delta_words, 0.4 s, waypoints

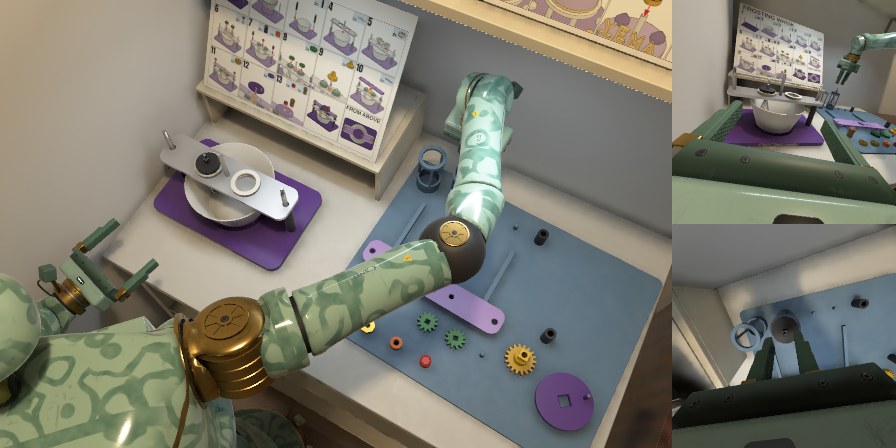R 220 1017 640, 7 99 11, 84 0 -55, 28. L -428 1046 476, 70 -4 72, 72 1 -70, 110. Base. Camera 2025, -4 90 44, 100 4 0

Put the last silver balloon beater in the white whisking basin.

R left 1 down 13 L right 0 B500500500
